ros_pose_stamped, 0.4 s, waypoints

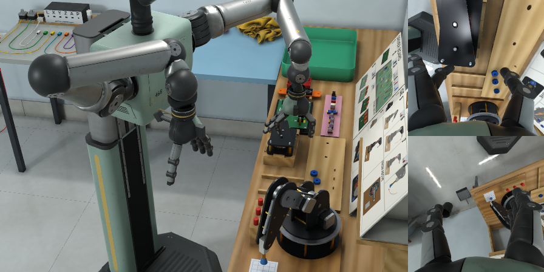R 400 -295 396, 1 -1 -100, 0 100 -1, 126, tips 0 -75 145, 23 74 147, 0 74 147, -23 74 147. L 421 326 124, 0 -2 -100, 93 37 -1, 89, tips 0 57 145, 23 -99 132, 0 -50 147, -23 -100 131. Camera 1134 -1301 1353, -46 68 -57, 84 54 -4
right_pose: {position: {x: 0.3999, y: -0.2952, z: 0.3958}, orientation: {x: 0.000, y: 1.000, z: -0.003, w: 0.003}}
right_gripper: {position: 0.1261}
right_thumb: {thumb_x: 0.0000, thumb_y: -0.0753, thumb_z: 0.1451}
right_index: {index_x: 0.0230, index_y: 0.0737, index_z: 0.1467}
right_middle: {middle_x: 0.0000, middle_y: 0.0737, middle_z: 0.1467}
right_ring: {ring_x: -0.0230, ring_y: 0.0737, ring_z: 0.1467}
left_pose: {position: {x: 0.4214, y: 0.3263, z: 0.1236}, orientation: {x: 0.563, y: 0.827, z: -0.009, w: 0.005}}
left_gripper: {position: 0.0892}
left_thumb: {thumb_x: 0.0000, thumb_y: 0.0574, thumb_z: 0.1453}
left_index: {index_x: 0.0230, index_y: -0.0989, index_z: 0.1325}
left_middle: {middle_x: 0.0000, middle_y: -0.0496, middle_z: 0.1467}
left_ring: {ring_x: -0.0230, ring_y: -0.1002, ring_z: 0.1314}

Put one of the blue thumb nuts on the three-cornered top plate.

right_pose: {position: {x: 0.3997, y: -0.2954, z: 0.3962}, orientation: {x: 0.000, y: 1.000, z: -0.003, w: 0.003}}
right_index: {index_x: 0.0230, index_y: 0.0736, index_z: 0.1468}
right_middle: {middle_x: 0.0000, middle_y: 0.0736, middle_z: 0.1468}
left_pose: {position: {x: 0.5100, y: 0.2852, z: 0.0768}, orientation: {x: 0.535, y: 0.845, z: -0.010, w: 0.006}}
left_gripper: {position: 0.0600}
left_thumb: {thumb_x: 0.0000, thumb_y: 0.0448, thumb_z: 0.1453}
left_index: {index_x: 0.0230, index_y: -0.1022, index_z: 0.1291}
left_middle: {middle_x: 0.0000, middle_y: -0.0304, middle_z: 0.1467}
left_ring: {ring_x: -0.0230, ring_y: -0.1032, ring_z: 0.1286}
